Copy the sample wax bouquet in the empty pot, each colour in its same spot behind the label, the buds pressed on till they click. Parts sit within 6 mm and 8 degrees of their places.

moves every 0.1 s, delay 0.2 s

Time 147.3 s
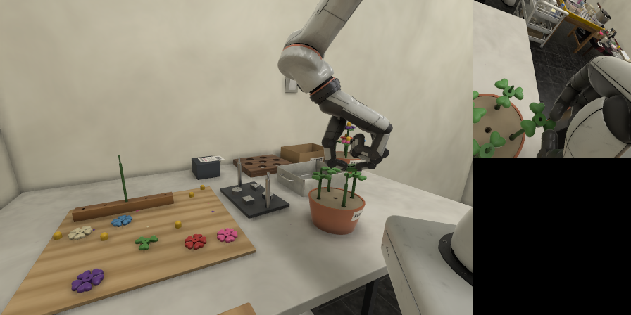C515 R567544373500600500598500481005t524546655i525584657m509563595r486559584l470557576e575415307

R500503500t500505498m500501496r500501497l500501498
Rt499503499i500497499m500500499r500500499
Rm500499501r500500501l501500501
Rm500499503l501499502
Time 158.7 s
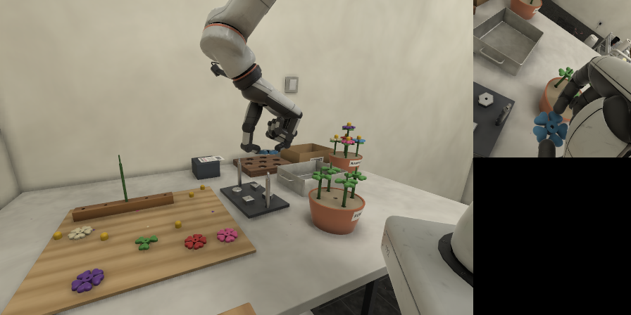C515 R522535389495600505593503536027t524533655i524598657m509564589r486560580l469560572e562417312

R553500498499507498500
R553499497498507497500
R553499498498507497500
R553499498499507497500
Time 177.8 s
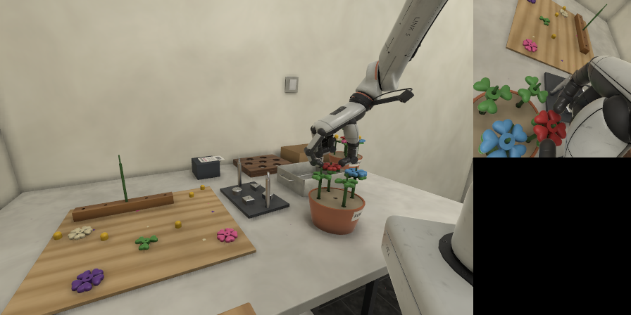C515 R567551404500600500400500496027t523533655i524599657m509564589r485561579l469560572e587421332

Rt499497500i500503500
Rt499496503i499504503m500499504r499499502l500499502
Ri499502503m500499508r499500505l501497507
Rt500499503m500499508r499498505l500498505
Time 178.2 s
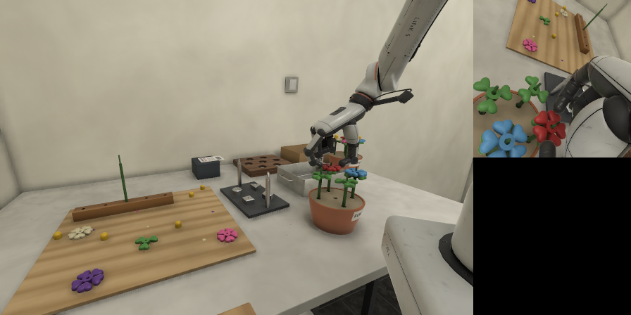C515 R567551404500600500400500496030t523531655i524602657m509564589r487561579l469560572e587421332

Rt500501501m500500509r500497509l501498507
Rm500499508l501498505
Rm500499507r500499507
Rr500500503l501500502
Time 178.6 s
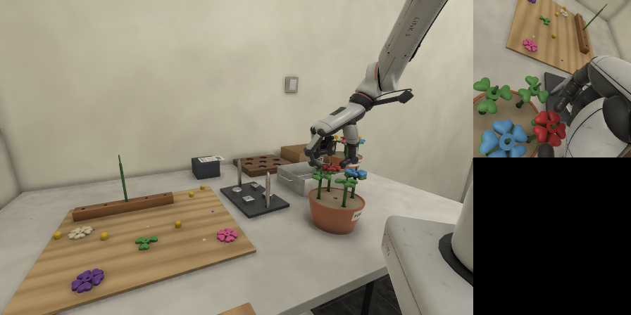C515 R567551404500600500400500496032t522530658i523603660m509563600r486558588l469557580e587421332

Rr500500503l501500502
R500498499
R500493499l500500501
R498487499
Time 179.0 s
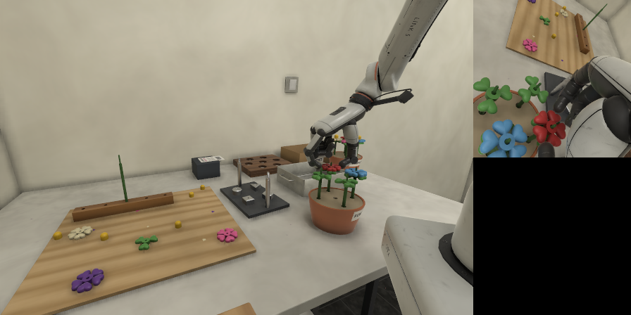C515 R567551404500600500400500496031t522530658i523603660m509562605r486557593l470556584e587421332

R487481498500501500500
R474479496500502500500
R460486494500503500500
R450495494500504500500
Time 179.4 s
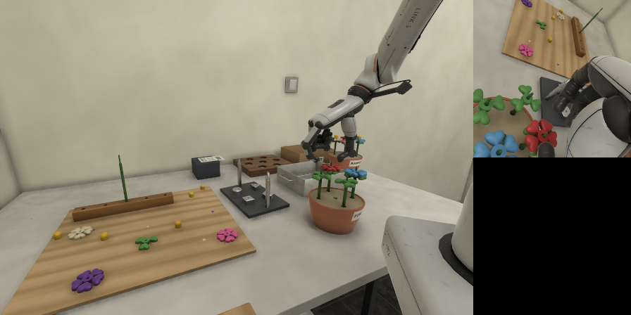C515 R564545403500600500400500497031t522530658i523603660m509562605r486557594l469556584e586420328

R447500493500505500500
R446500493501505501500
R446499492501505502500
R447499492501505502500
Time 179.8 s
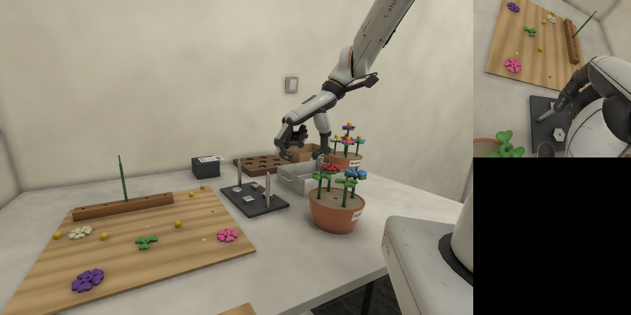C515 R542542400501600499400501503031t522530658i523603660m509562605r486557594l470556584e581418322

R447499492501505501500
R447499493501505501500
R446499493501505502500
R446499493501505502500
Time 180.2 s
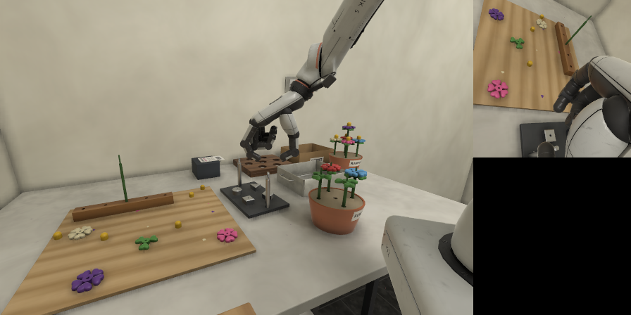C515 R519542396502600499401502511031t522530658i523603660m509562605r486557594l470556584e576417319

R446499493502505502500
R446499493502504502500
R447499493501504502500
R446499493501505502500
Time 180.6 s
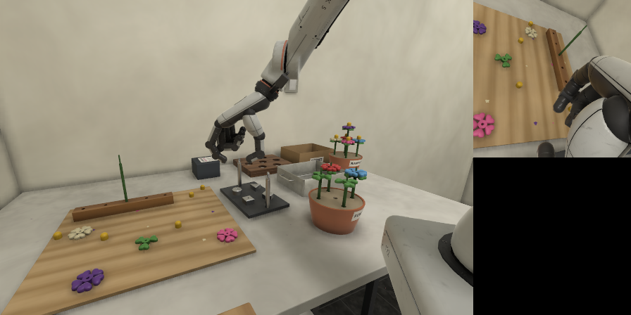C515 R495542393502600499402502518031t522530658i523603660m509562605r486557594l470556584e570418319

R447499493501505502500
R447499493501505502500
R447500494501505502500
R446500493501505502500
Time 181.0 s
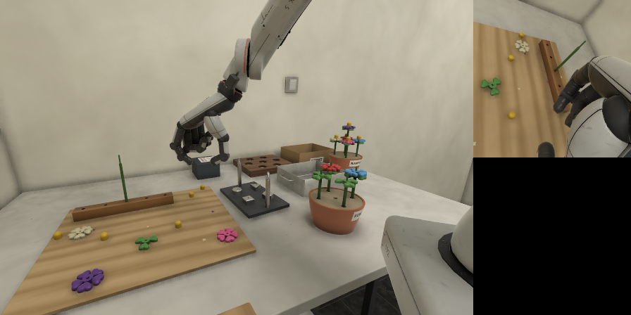C515 R472542389501600499403502525031t522530658i523603660m509562605r486557594l470556584e561420321

R446502493501505502500
R446505493501505501500
R447510493501505501500
R448513493501505502500
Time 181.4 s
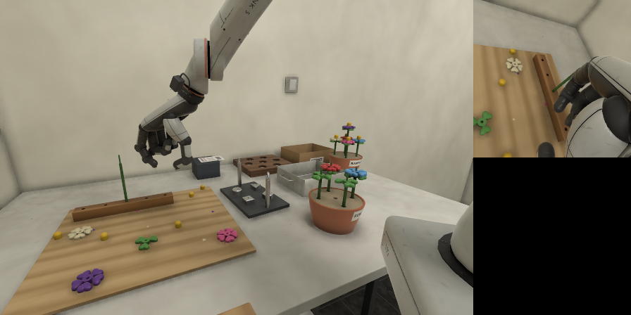C515 R448544385501600499405502532031t522530658i523603660m509562605r486557594l470556584e550424324

R450516494501505502500
R451520494502505502500
R453524494501505502500
R454527493501505502500
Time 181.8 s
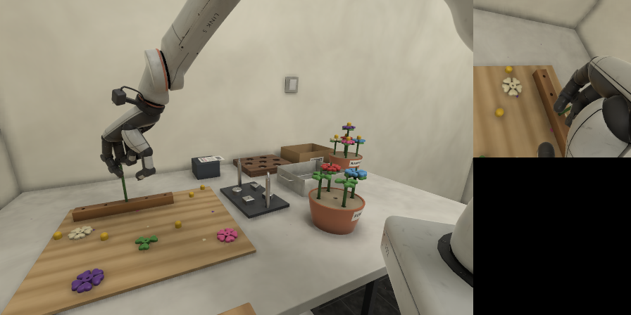C515 R425550382502600499408502540031t522530658i523603660m509562605r486557594l470556584e535433327

R456530494501505502500
R458532495502505502500
R462531496502504502500
R466527496501504502500
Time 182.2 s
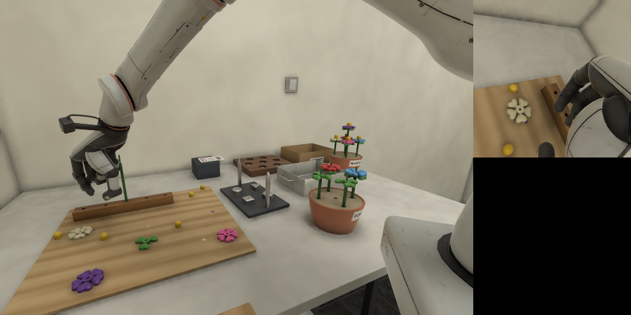C515 R405562379501600499411502546031t522530658i523603660m509562605r486557594l470556584e520447328

R476520498
R486512499501502501500
R494504501
hold
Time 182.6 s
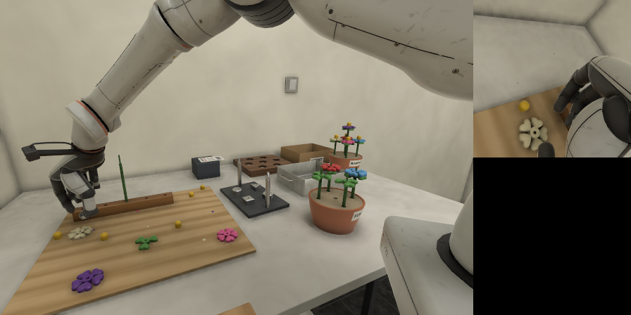C515 R392573377501600499414501551031t522530658i523603660m509562605r486557594l470556584e509462329

hold
hold
hold
hold
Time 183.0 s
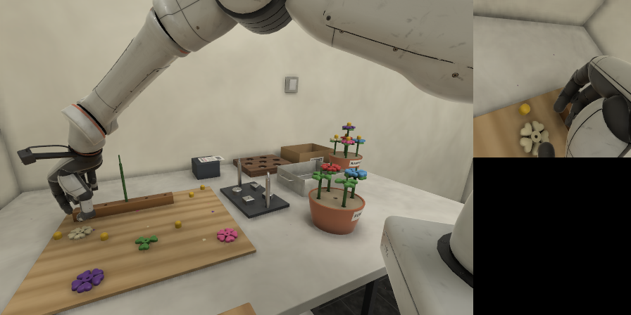C515 R391574377500600500414501551031t522530658i523603660m509562605r486557594l470556584e508464328

R502499501
hold
R502499501
hold
hold
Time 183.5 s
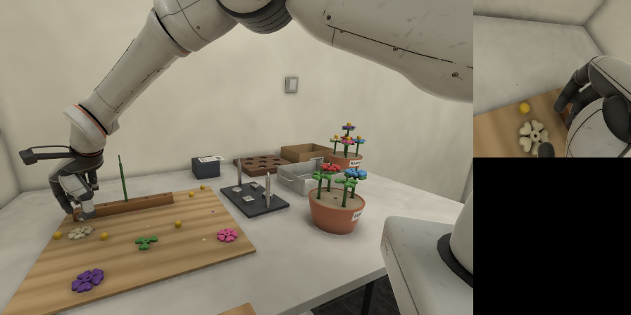C515 R391574377500600500414500551031t522530658i523603660m509562605r486557594l470556584e508464329

hold
R501505499
R501514499
R501523499
R501527500
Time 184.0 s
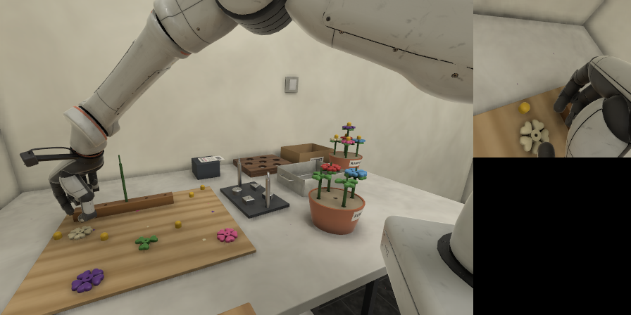C515 R391576377500600500414500551031t522530658i523603660m509562605r486557594l470556584e508465329

R501522500
R501514500
R501505500
hold
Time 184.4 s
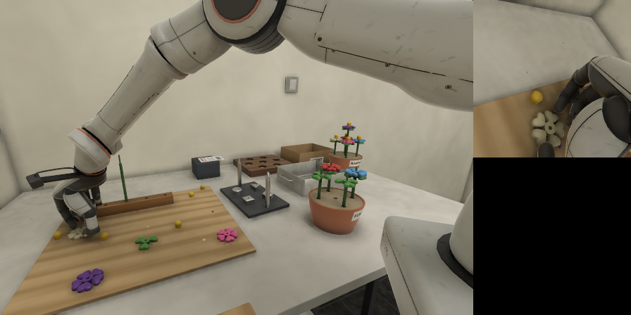C515 R391586377501600500414501551031t522530658i523603660m509562605r486557594l470556584e505471330

hold
R502501499500500500500t501501498i501498497
Rt501500499i501496497
hold
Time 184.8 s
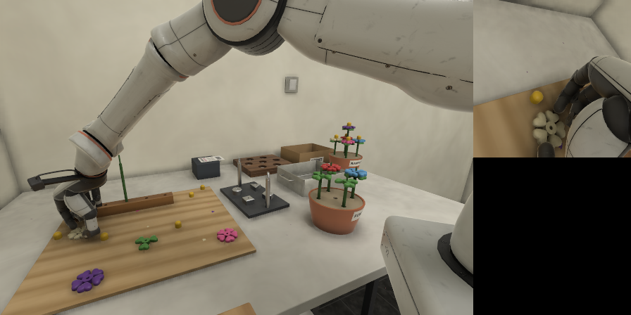C515 R391587377500600500414500551030t522530658i523602659m509562605r486557594l470556584e505471330

R501499500t500500501i499501500
Rt500503500i500499500m500500499r500500499l501500499
Rt501506497i501497499m500500496r500500496l501501497
Rm500500495l501500496
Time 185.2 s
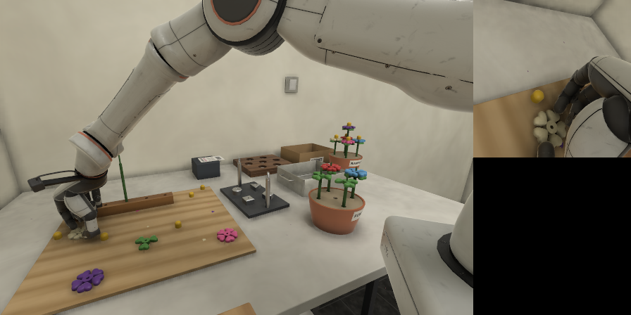C515 R391587377500600500414500551029t523530657i523600657m509562605r486557594l470556584e505471330

Rm500500495r500500496
Ri500496499m500500496r500500496l500500497
Rt500506499i500494499m500500496r500500496l500501497
Ri501493498m500500496r500501496l501501497
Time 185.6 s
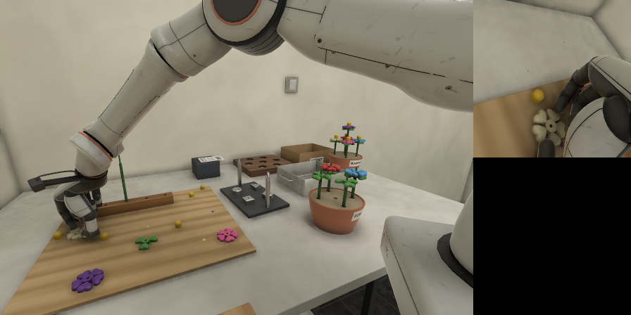C515 R391587377500600500414500551026t524533655i524599656m509562599r486557589l470556581e505471330

R501498500t500507498m500500496r500501496l501501497
R501493500m500500496r500501496l501501497
R502486500m500500496r499501496l500501497
R508476500
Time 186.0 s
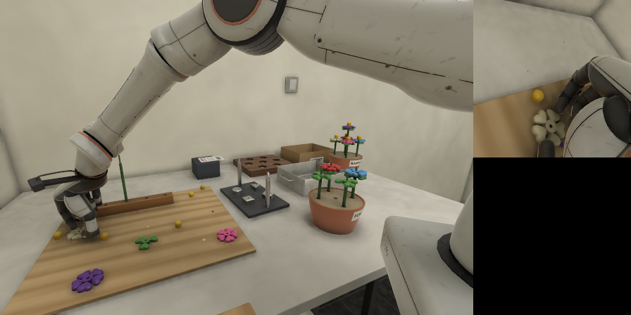C515 R391587377500600500414500551026t524533655i524599656m509562594r486558584l470557576e505471330

R516471501500499500500m500501497r499502498l500501498
R527466503500498500500
R537467503500498499500
R542467503499498499500m500501499r500502498l500501499
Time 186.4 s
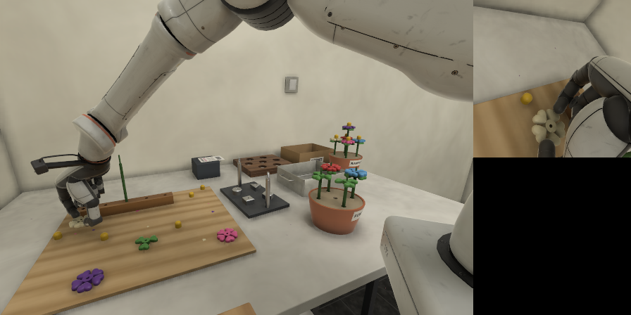C515 R396576378499600501414499550026t524533655i524599656m509563590r486559581l469559573e509463329

R543467503499497499500
R543467503499497499500
R542468503499498498500
R543468503499498498500
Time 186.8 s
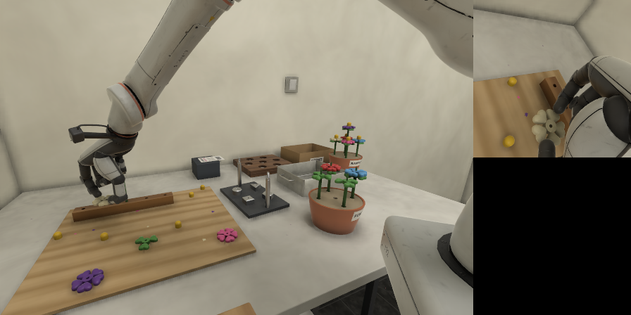C515 R416560380499600501412498547027t524533655i524599656m509564589r486561579l469560572e525441327

R544468504499497498500
R545471504499497499500
R546473504499497499500
R548477504499497498500
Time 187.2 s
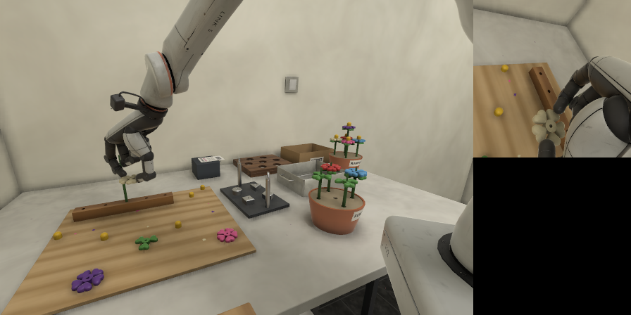C515 R432548382499600501410498544027t524533655i524599656m509564589r486561579l469560572e537431325

R550480504498497498500
R552484504499497499500
R552487504499497499500
R552491503499497498500
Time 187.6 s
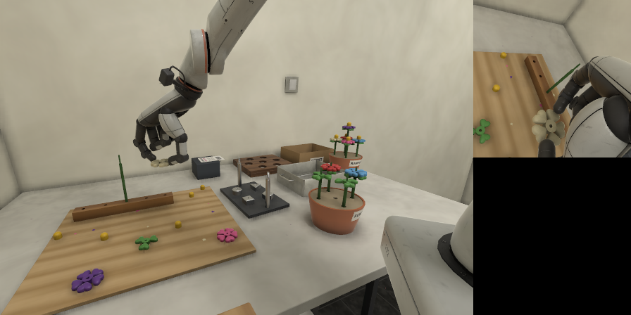C515 R453539384499600501409499540027t524533655i524599656m509564589r486561579l469560572e552422320

R554494504499497498500
R554497504499497499500
R553499504499497499500
R553500504499498498500
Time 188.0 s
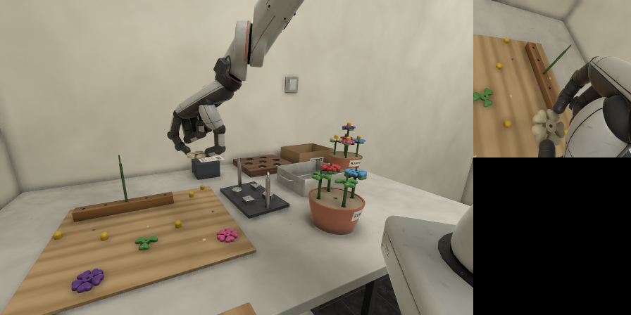C515 R476535386499600501407498537027t524533655i524599656m509564589r486561579l469560572e566417314

R554500504499498498500
R554500504499497498500
R553501504499497498500
R553501504499497498500
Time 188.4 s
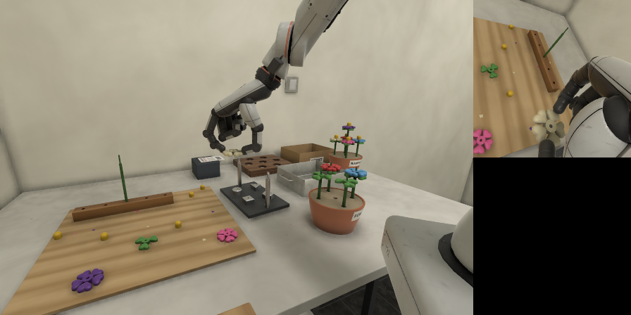C515 R499535388498600501406498533027t524533655i524599656m509564589r486561579l469560572e575415308

R553500504499497498500t499507499i501492497
R553500504499498498500
R553501504499498498500
R553501504499497498500
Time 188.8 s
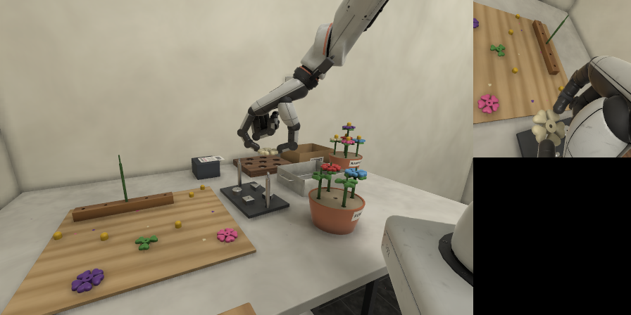C515 R522535391499600501404498529027t523533656i524599656m509564589r486561579l469560572e579414304

R553501504499497498500
R549500504498498498500
R542500504498498498500
R531501503499498498500
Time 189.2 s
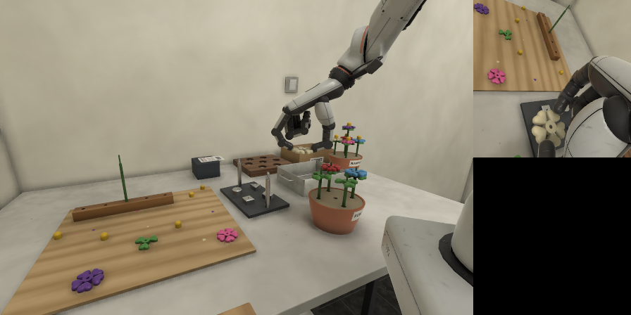C515 R545535393498600501403498526027t523533656i524598656m509564589r486561579l469560572e581414303

R519501501
R509500500
hold
hold
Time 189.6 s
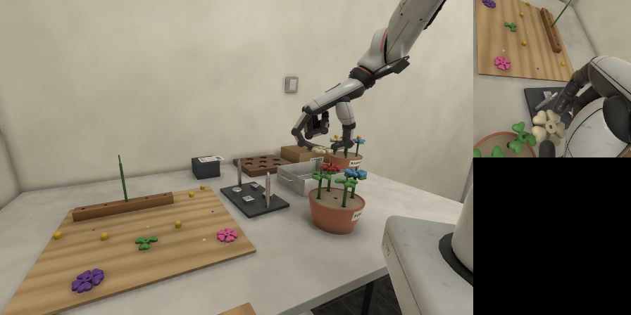C515 R556535395499600501403499524027t523533656i524598656m509564589r486561579l469560572e582414306

hold
hold
hold
R499500500
hold
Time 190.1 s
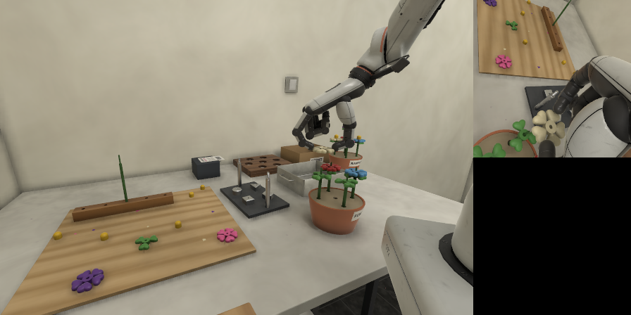C515 R557535395500600500403500524027t523533656i524598656m509564589r486561579l469560572e582414306

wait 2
R499504497
R499509494500501500500
R499515492500502500500
R499518492500502500500
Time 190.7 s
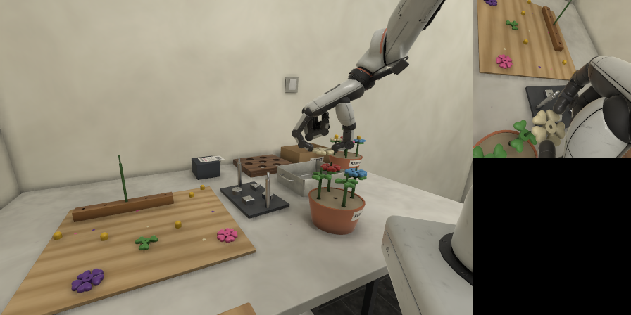C515 R556537394500600500403500524027t523533656i524598656m509564589r486561579l469560572e582414306

R499517495
R499514498
R500511499
R500507499
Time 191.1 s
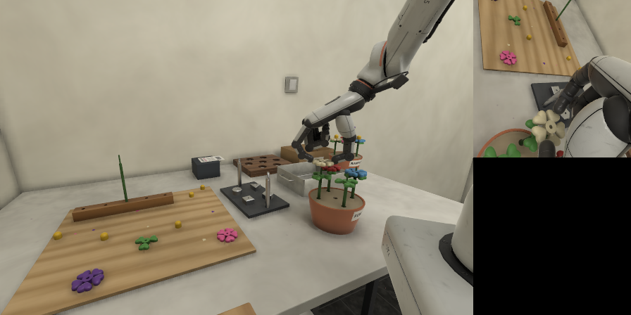C515 R556544392500600500404500526027t523533656i524598656m509564589r486561579l469560572e582415308

R500504499
hold
hold
hold
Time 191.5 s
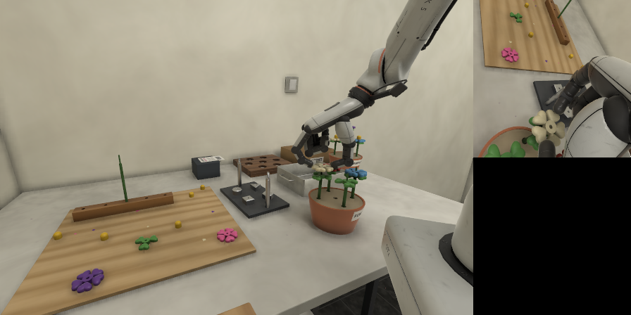C515 R556547391500600500403500526027t523533656i524598656m509564589r486561579l469560572e583415311

R500503500t501510497i502490496
R500507500500501500500
R499508500
R500507499t500508498i501492497
Rt500503499i500497499
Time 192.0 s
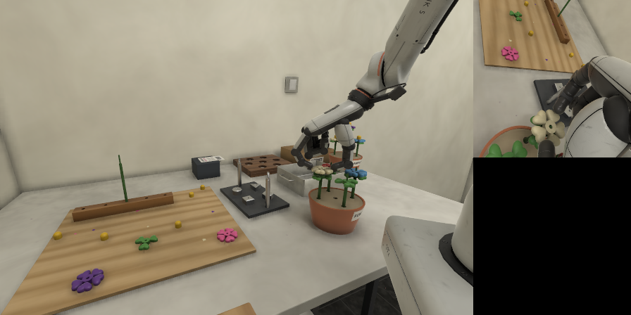C515 R556549392500600500404500527027t523532656i524598656m509564589r486561579l469560572e583415312

Rt500499501i500501500
Rt498499502i500502500
Rt498498505i500503500
Rt499499502i499504503m500499503r500499502l500499502
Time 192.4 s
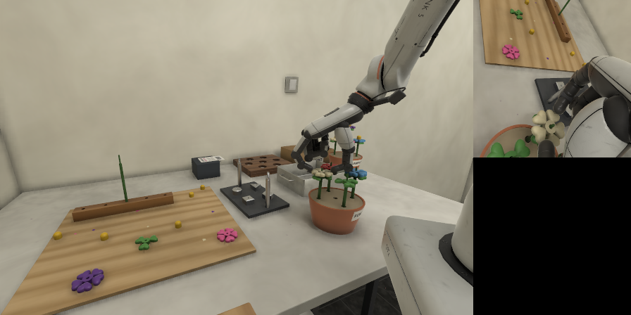C515 R556550391500600500404500527027t523532656i524598656m509564589r486561579l469560572e583415313

Rt501500499m500498509r500498506l501497504
Rt501500498m500497511r500498505l501497508
Rm500499510r500498509l501499504
Rt500499500m500500507r500500505l500500502
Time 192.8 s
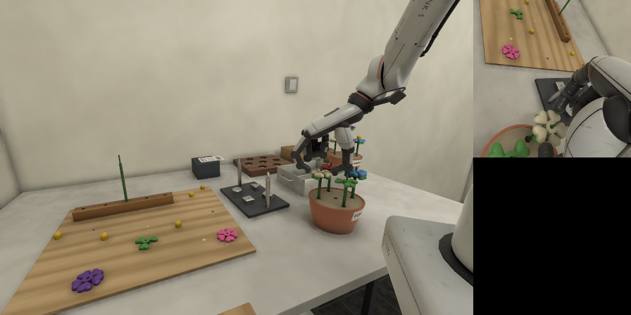C515 R556550391500600500404500527030t523531658i523603659m509562595r486559583l469558575e583415313

Rm500501505r500501505l500500502
Rr500500503
Rl500500502
Rr500499502l501500502
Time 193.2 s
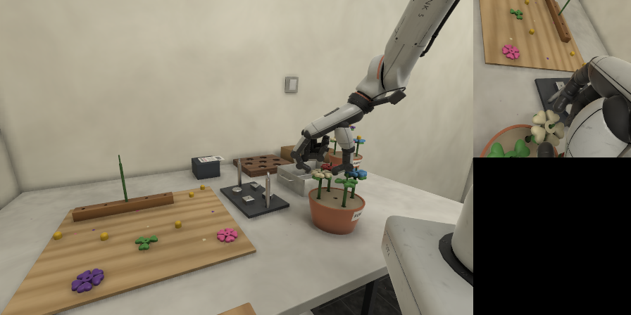C515 R556550391500600500404500527030t523530658i523603659m509562604r486559590l469557580e583415313

Rr500499502l501500502
Rl501500502
Rl500499502
hold
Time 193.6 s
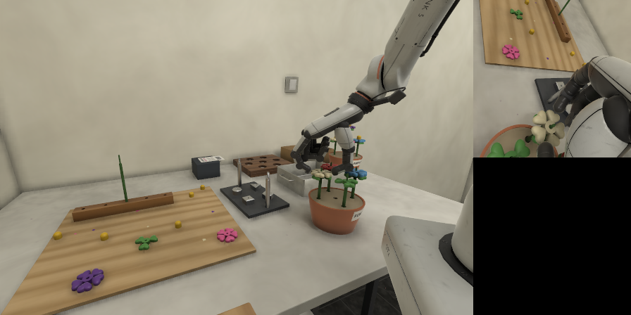C515 R556550391500600500404500527031t523530658i523603659m509562605r486557593l470557582e583415313

R499499500
R499494500l501500501
R499488499
R494481498500503500500
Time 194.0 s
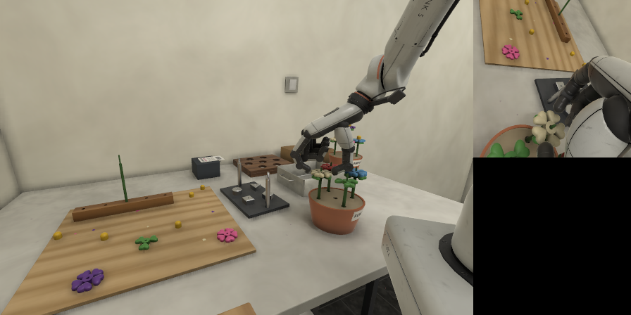C515 R556550391500600500404500527031t523530658i523603659m509562605r486557594l469556584e583415313

R489479497501505499500
R484486495502501494500
R480495494503497490500
R479499494504496489500
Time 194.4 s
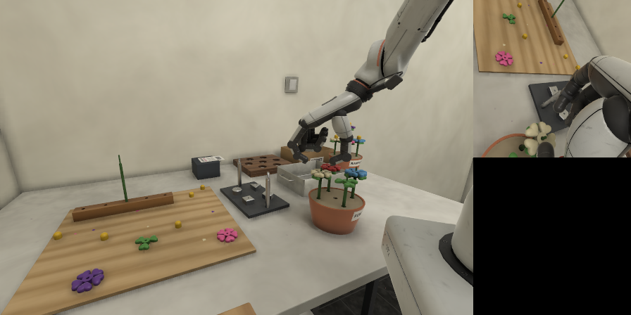C515 R553543391502600501405501531031t523530658i523603659m509562605r486557594l470556585e582414305

R479499494506496489500
R480499494506497491500
R480499493506498493500
R480500493506499494500
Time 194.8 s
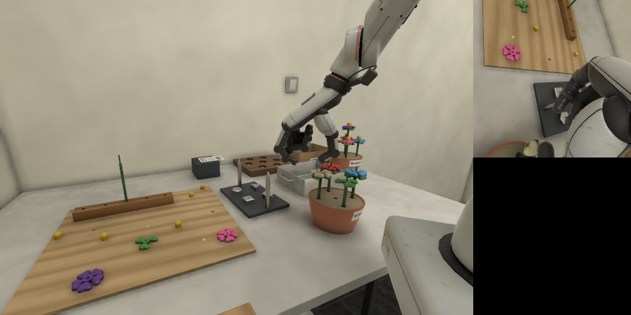C515 R545542388519598509405516526031t523530658i523603659m509562605r486557594l470556585e581414297

R480500493506500496500
R481501494505501498500
R481501494505502498500
R480502494504504500500
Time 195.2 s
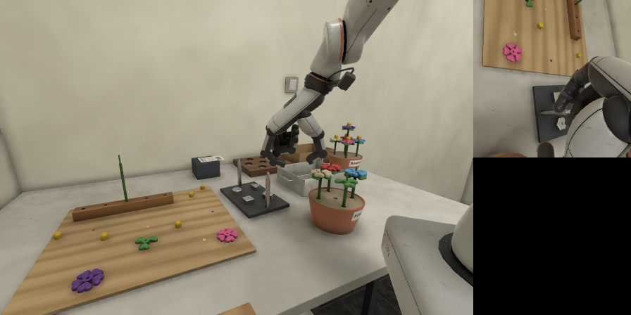C515 R537542386528595517407522528031t523530658i523603659m509562605r486557594l470556585e583414293

R480504494503505501500
R481506495501506502500
R482506495500508503500
R482507495500509504500
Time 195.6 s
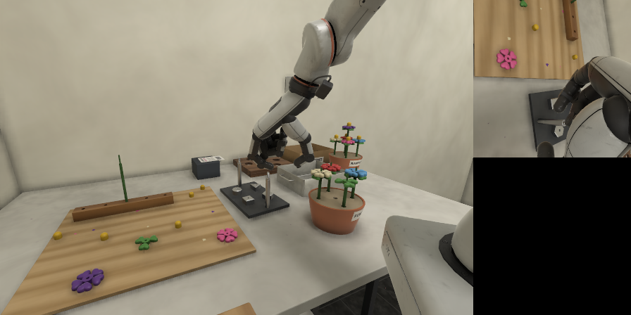C515 R528544383530593520409522535031t523530658i523603659m509562605r486557594l470556585e584414293

R482508495499510504500
R484508496498512505500
R486507497497513505500
R487507497497514505500
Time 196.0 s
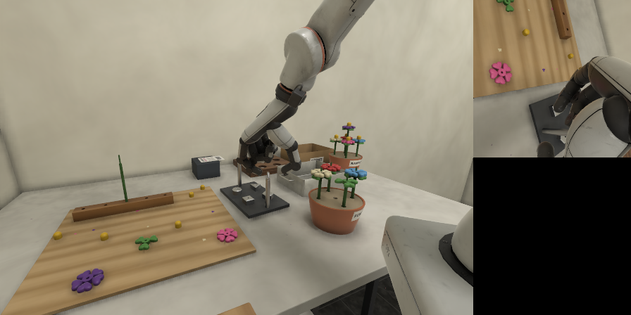C515 R520547381528595514414518548031t523530658i523603659m509562605r486557594l470556585e581414297

R488507498497515506500
R489508498496516506500
R490509499496517505500
R489509498496517504500
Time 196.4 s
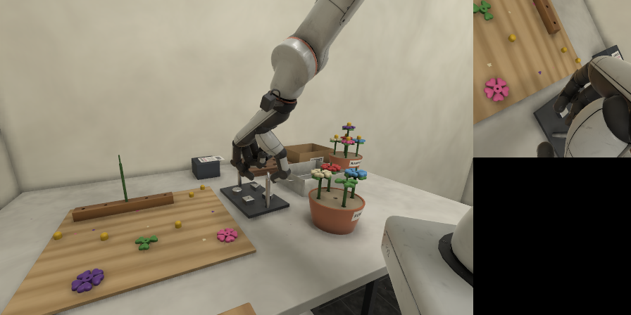C515 R514551379523597503426515565031t523530658i523603659m509562605r486557594l470556585e578414301

R489509498496517504500
R489510498497517504500
R489511498497517503500
R489511498498517502500
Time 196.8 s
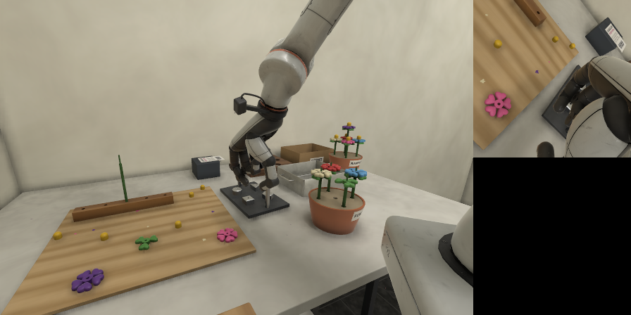C515 R509556378516598491444517581031t523530658i523603659m509562605r486557594l470556585e573415305

R489511497498516502500
R488511497499516502500
R489512497500516501500
R489513496501515500500
